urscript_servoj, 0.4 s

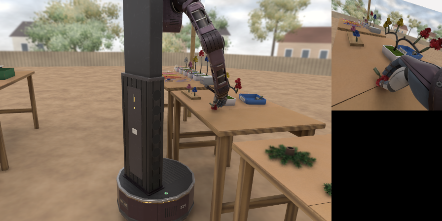R joints -29 49 -26 81 -6 23 64, 228 -260 753, 9 46 -88, 97 18 19, 15, tips 13 27 104, 18 54 105, 4 54 105, -11 49 102, -23 51 92. Torso joints 799. Base. Camera -895 -1064 1119, 65 71 -29, 74 -67 2
servoj([-0.5107, 0.8553, -0.4535, 1.4052, -0.1067, 0.3960, 1.1142])
rq_move(208)
set_thumb([0.013, 0.027, 0.104])
set_index([0.018, 0.054, 0.105])
set_middle([0.004, 0.054, 0.105])
set_ring([-0.011, 0.049, 0.102])
set_little([-0.023, 0.051, 0.092])
set_torso([0.799])
set_base([0.000, 0.000, 0.0000])

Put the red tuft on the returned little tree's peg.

servoj([-0.6318, 0.9102, -0.3392, 1.6249, -0.1243, 0.2499, 1.0242])
rq_move(255)
set_thumb([0.014, 0.035, 0.101])
set_index([0.017, 0.048, 0.103])
set_middle([0.004, 0.051, 0.104])
set_little([-0.023, 0.050, 0.092])
set_base([0.000, 0.000, -0.0001])
